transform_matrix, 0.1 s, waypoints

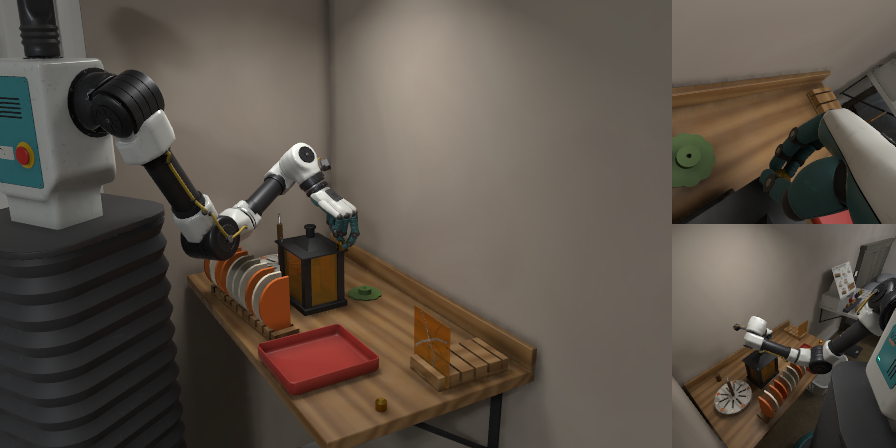R 465 -376 169, 0 0 -100, 2 -100 0, 3, tips 28 41 121, 23 58 124, 6 60 125, -11 43 56, -22 42 51. Base. Camera -804 -1035 666, 84 45 -30, 47 -88 -1
matrix: 1.000 0.020 -0.001 0.465 0.020 -1.000 -0.004 -0.376 -0.001 0.004 -1.000 0.169; gripper: 0.003; thumb: 0.028 0.041 0.121; index: 0.023 0.058 0.124; middle: 0.006 0.060 0.125; ring: -0.011 0.043 0.056; little: -0.022 0.042 0.051
base: 0.000 0.000 0.000

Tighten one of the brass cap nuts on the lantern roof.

matrix: 1.000 0.025 0.000 0.464 0.025 -1.000 0.003 -0.376 0.000 -0.003 -1.000 0.169; gripper: 0.000; thumb: 0.020 0.062 0.111; index: 0.021 0.045 0.119; middle: 0.005 0.046 0.118; ring: -0.010 0.042 0.057; little: -0.021 0.041 0.052
base: 0.001 0.000 -0.001
